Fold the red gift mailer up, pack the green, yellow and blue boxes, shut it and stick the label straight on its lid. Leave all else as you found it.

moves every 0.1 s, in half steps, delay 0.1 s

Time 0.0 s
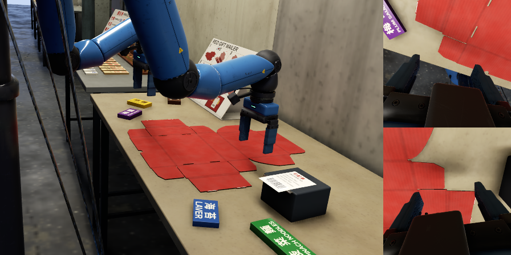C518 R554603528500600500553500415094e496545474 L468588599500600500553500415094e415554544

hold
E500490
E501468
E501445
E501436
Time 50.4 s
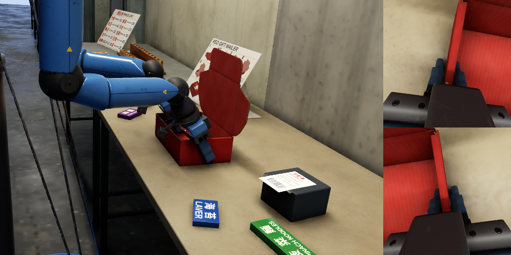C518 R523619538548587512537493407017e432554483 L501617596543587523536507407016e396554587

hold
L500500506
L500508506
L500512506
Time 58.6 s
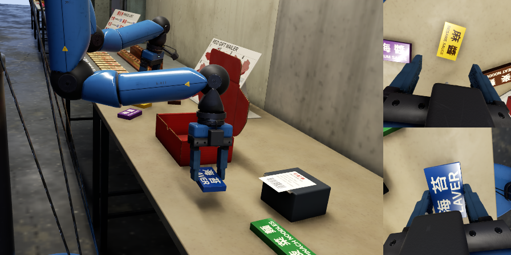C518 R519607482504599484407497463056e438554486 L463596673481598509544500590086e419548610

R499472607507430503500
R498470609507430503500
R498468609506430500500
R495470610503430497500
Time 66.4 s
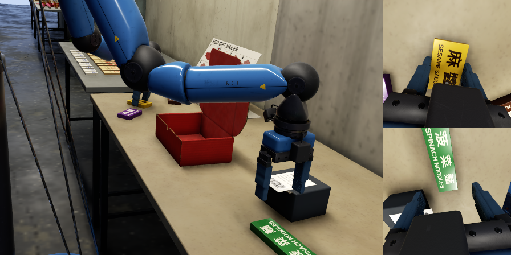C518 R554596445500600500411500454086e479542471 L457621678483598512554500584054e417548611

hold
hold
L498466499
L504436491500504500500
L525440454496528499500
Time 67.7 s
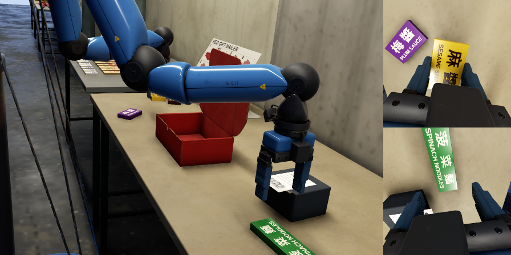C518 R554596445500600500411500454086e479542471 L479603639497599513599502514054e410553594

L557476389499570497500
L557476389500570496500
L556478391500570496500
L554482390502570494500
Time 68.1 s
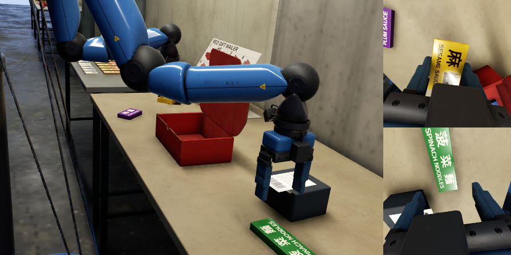C518 R554596444500600500411500454086e479542471 L491597615506599513592499462054e410553590

L554488390504568495500
L551498393504566495500
L545506402504562495500
L536512420503552497500
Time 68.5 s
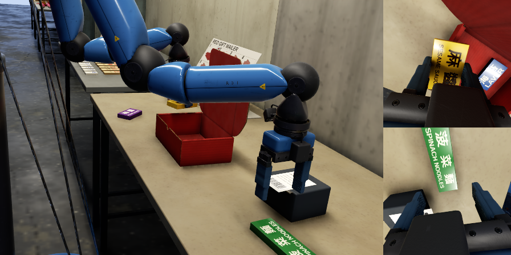C518 R554596445500600500411500454086e479542471 L503595591515598510561499421054e415552586

L528512440501538498500
L515508467500520500500
L504502489
hold
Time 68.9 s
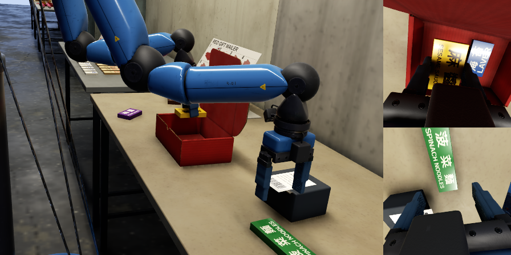C518 R554596444500600500411500454086e479542471 L509597578519598507536500407054e419551584

hold
L501522498501502498500
L501548496
L504564495500502500500
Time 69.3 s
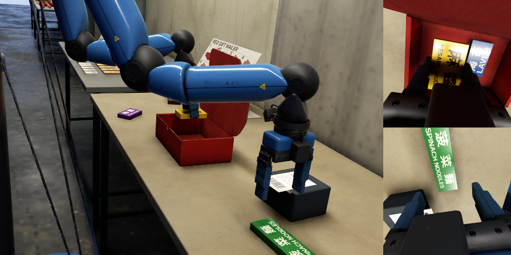C518 R554596445500600500411500454086e479542471 L509599577519598507535500406054e419551584

L503570497
L501564498
L498554499
L498538499
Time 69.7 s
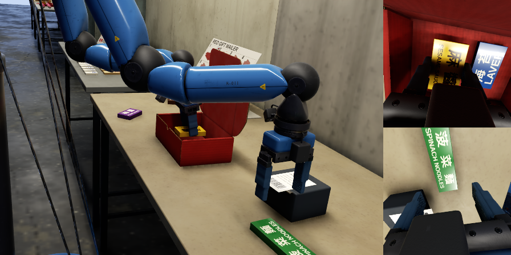C518 R554596445500600500411500454086e479542471 L509614576519598507534500406054e419551583

L498526499498500499512
L500512500
hold
hold
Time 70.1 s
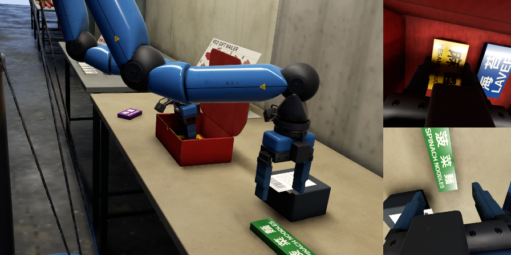C518 R554596445500600500411500454086e479542471 L509621576519598506534499406054e419551583

hold
hold
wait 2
L500468500
L500432500
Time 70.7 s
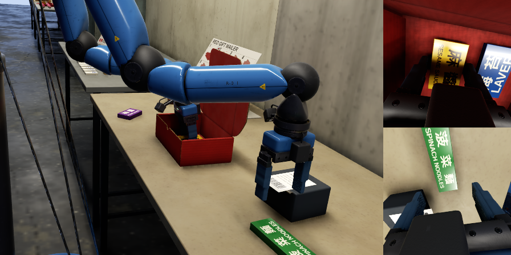C518 R554596445500600500411500454086e479542471 L509620576520598506534499406066e419551583

L500404500
L498392506500504500484
L493414534493524497500
L485446565483546495500
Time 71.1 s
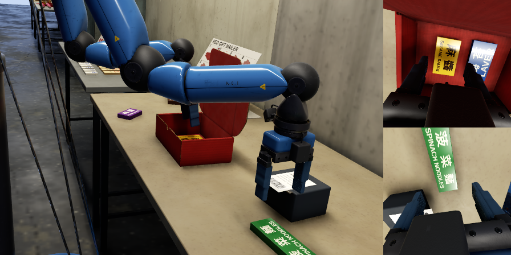C518 R554596445500600500411500454086e479542471 L509601577520598506533499406066e418551584

L480464583478558489500
L480468584477560482500
L478468582478558479500
L482468579481556473500
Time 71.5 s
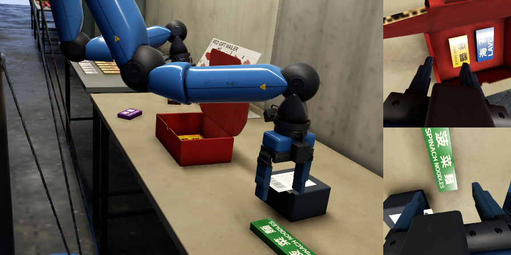C518 R554596445500600500411500454086e479542471 L505591593526595481492483402050e413552590

L488468573483552467500
L497470563482550463500
L507470552484550459500
L517470545485548456500
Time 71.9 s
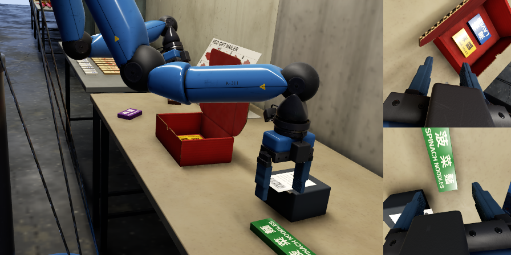C518 R554596444500600500411500454086e479542471 L503584609535582455449477417050e414552597

L522472537485542456500
L523472528486538458500
L517476522488530465500
L513482516491520473500
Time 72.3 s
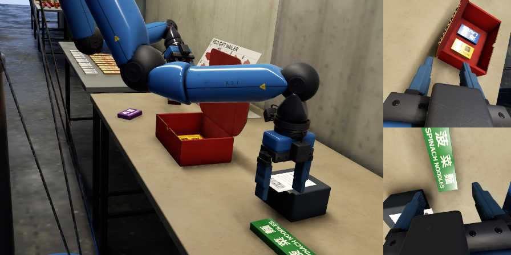C518 R554596445500600500411500454086e479542471 L507578618541563434419491442050e421548607

L508490507497510486500
L501496503500504496500
hold
hold
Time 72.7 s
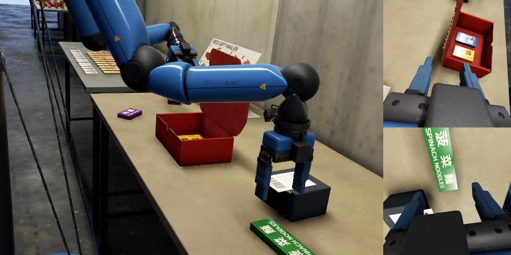C518 R554596445500600500411500454086e479542471 L509575620541554427413500451050e424546611

hold
hold
R508524490500500500492
R514550480
R519566473
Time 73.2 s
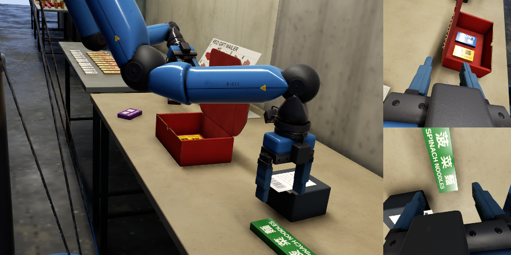C518 R554598444499600500411500454086e479541471 L509575620541554427413500451050e424546611

R520574471501500498500
R516572476
R508564486
R504548495
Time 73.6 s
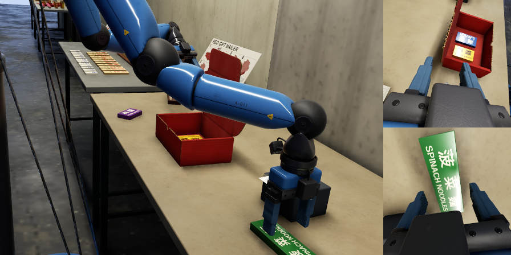C518 R558614438499600501411500454078e486536466 L509575620541555427413500451050e424546611

R501532498
R500516500
hold
R500500500
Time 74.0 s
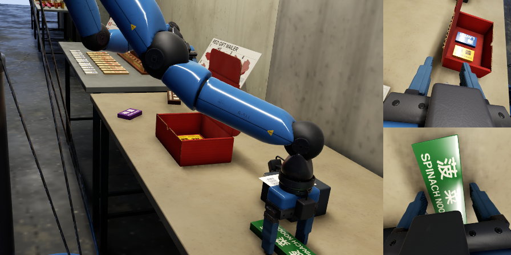C518 R559622437500600501411500454078e490533465 L509575620541555427413500451050e424546611

R498500499500500500466
L500500500
hold
hold
hold
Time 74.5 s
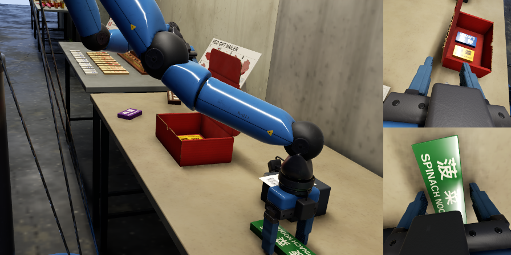C518 R559622437500600500411500454071e490533465 L509575620541555427413500451050e424546611

hold
hold
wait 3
R501466503
R496434511
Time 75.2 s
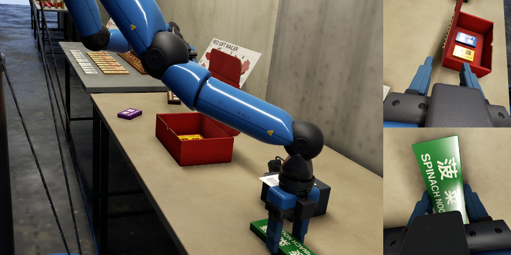C518 R559622437500600500411500454056e490533465 L509575620541555427413500451050e424546611

R478438551501502503500
R460456596502506505500
R449466618502508507500
R447470623502506505500
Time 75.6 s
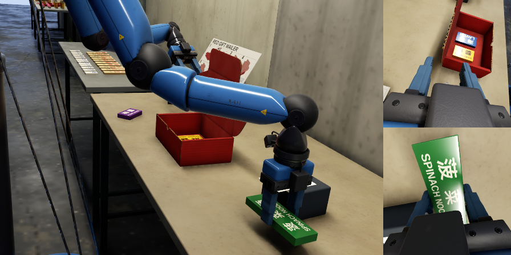C518 R554610448499600501410499456056e479542472 L509575620541555427413500451050e424546611

R447472623503506503500
R450474627505504504500
R454474628503502503500
R455474631502502501500
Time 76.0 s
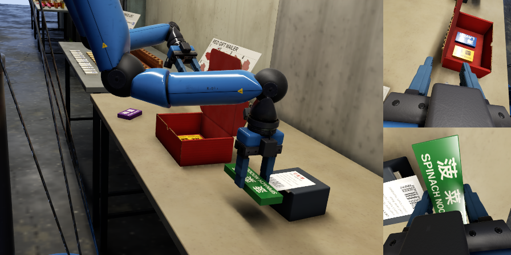C518 R542604474496600502408497461055e466549483 L509575620541555427413500451050e424546611

R456476629502504501500
R455478624
R454480622502502501500
R454482622500502500500
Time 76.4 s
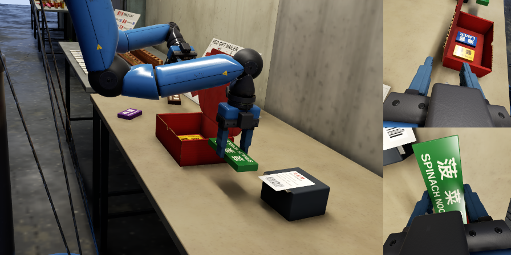C518 R533598503496600502407497463056e457551490 L509575621541554427413499451050e424546611

R453486624499502497500
R455490626499502497500
R455496626499502497500
R455500624497502497500
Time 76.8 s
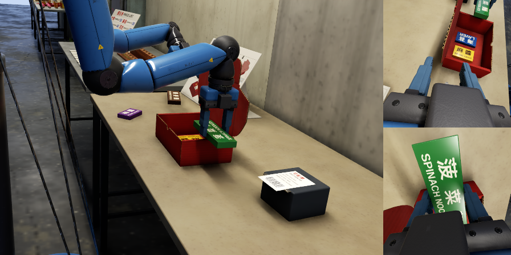C518 R523595529497600501407498464056e454552495 L509575620541555427413500451050e424546611

R453504619499502497500
R457508610
R465510589503502499500
R474510567
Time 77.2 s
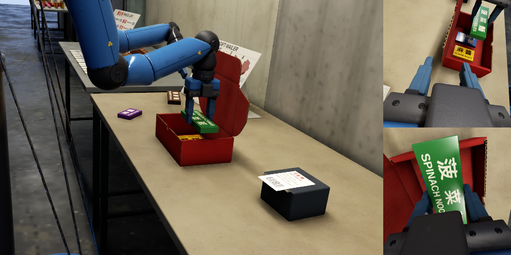C518 R513597555499600499406499465056e455550503 L509575620541555427413500451050e424546611

R483506536503500499500
R495500513
hold
hold
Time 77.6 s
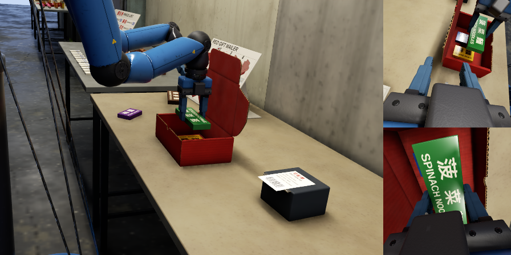C518 R509598565500600500406500466056e455550507 L509575620541555427413500451050e424546611

R496524505
R493552508
R493570506
R497576503
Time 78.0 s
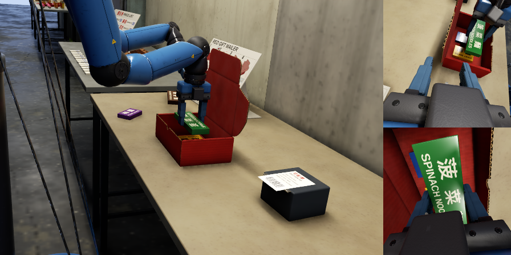C518 R509604566500600500406500466056e455550507 L509575620541555427413500451050e424546611

R497558501
R500534500500500500512
R500514500
hold
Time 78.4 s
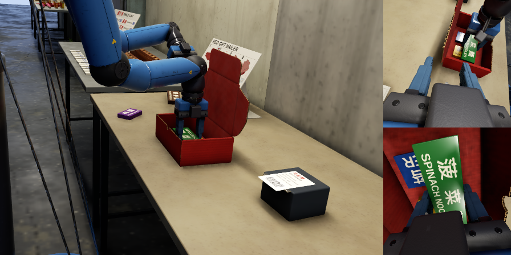C518 R508617566500600500406500466056e455550507 L509575620541555427413500451050e424546611

hold
hold
hold
R500478500 L519500527500498500500
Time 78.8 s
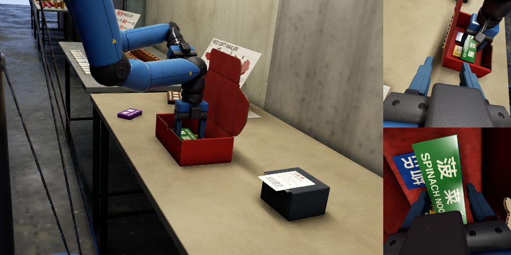C518 R508617566500600500406500466068e455550507 L509575620541555427413500451050e424546611

R500454500 L541500553500496500500
R500436500 L545500561500496500500
R500428500500500500500 L539500554500496500500
R500436500 L522500530
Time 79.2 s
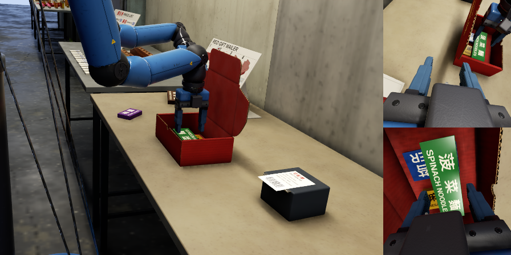C518 R508606566500600500406500466068e454550507 L517576631543554428414499449050e431541618

R501452498500498500483 L505498509503498499500
R508462486502484494500
R515466472503468488500
R521462457501454481500
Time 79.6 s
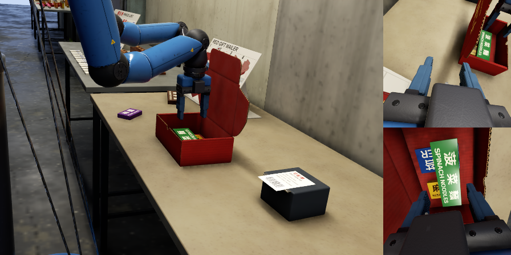C518 R509596564503600502409504458064e454550506 L518575633544554429415500448050e434538621

R529456449499444476500
R532452446498442473500
R530450445496442473500 L500500500
R530448445493442469500
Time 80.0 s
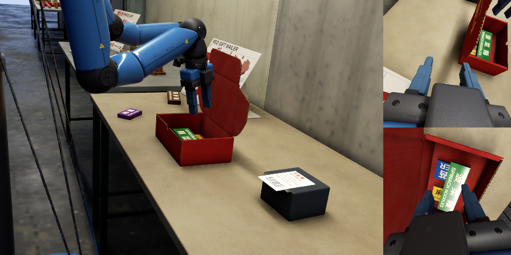C518 R516586553520598506437518425051e449552498 L518575633544555429415500448050e434538621

R529446447492444467500
R529446447490446466500
R532446446486446464500
R532444446485448462500
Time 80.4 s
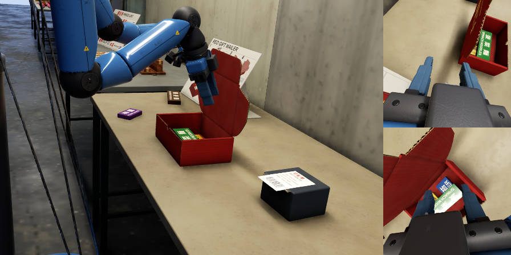C518 R523574541540591514480523405051e442554490 L518575633544555429415500448050e434538621

R529444447485450462500
R526444450483454461500
R525446454483458461500
R520456461485468466500
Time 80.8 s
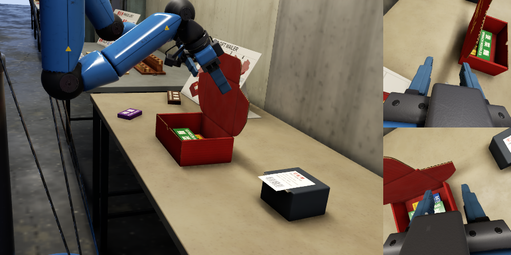C518 R529561529559578522522511403051e433554485 L518575633544555429415500448050e434538621

R515468472488478476500
R508482486494488487500
hold
hold
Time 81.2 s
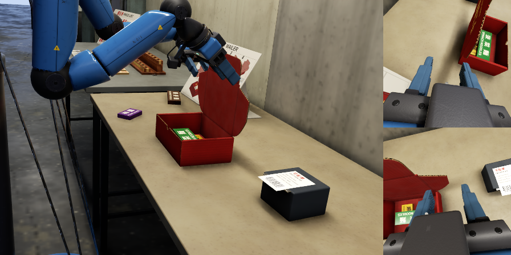C518 R532555524566570527537500407051e428554483 L518575633544555429415500447050e434538621

hold
B499500500
B490499498
B476496494
B465494491
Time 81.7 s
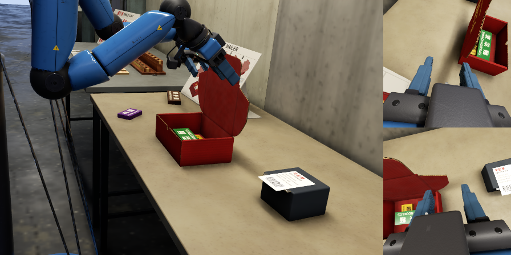C518 R531556524566570526536500407051e426554482 L518576633544555429415500448050e432538620

B464494491
B473496494
B488498498
hold
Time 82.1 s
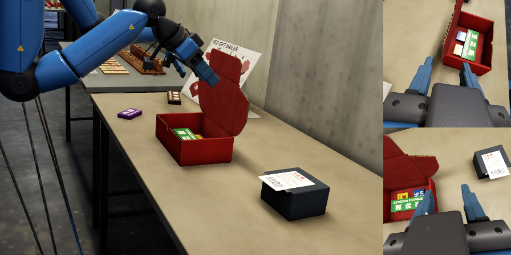C518 R516554511568569525534501406051e413554474 L506574621543555428414501450050e422538612

R522510515
hold
hold
hold
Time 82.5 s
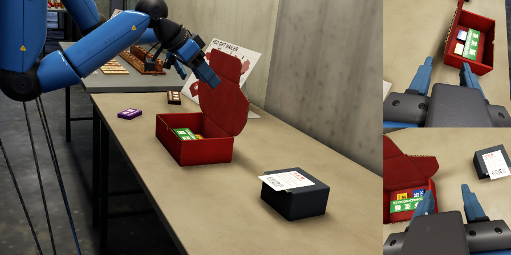C518 R519556514567570525534500406051e413554474 L509577623542555427414499450050e422538612

hold
hold
hold
hold
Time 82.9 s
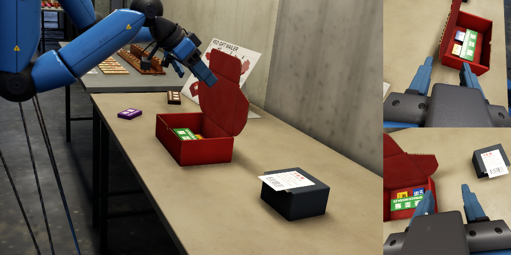C518 R516555512567570525534501406051e412554474 L506575621542555428414501450050e422538612

R516512508499484504500 B500500500
R524520511497466508500
R532526512495454509500
R539532514495444507500
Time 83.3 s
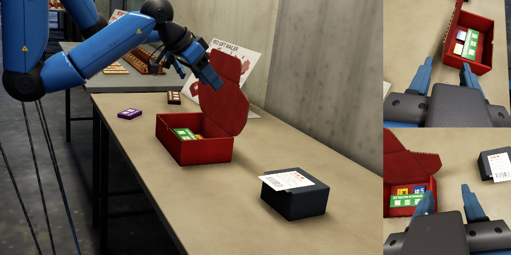C518 R520558514561572532546501411051e417554476 L507576622542555428414500450050e422538612

R544534518500438506500
R544532518503438503500
R543530516504438499500
R539530514508438496500
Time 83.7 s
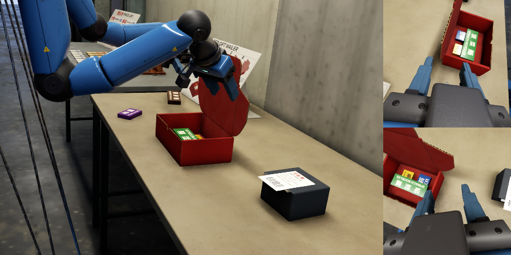C518 R529565518538574555580502440051e434553478 L507576622542555428414500450050e422538612

R538528514512440496500
R536526511517442495500
R535524510521444495500
R533524510521450495500
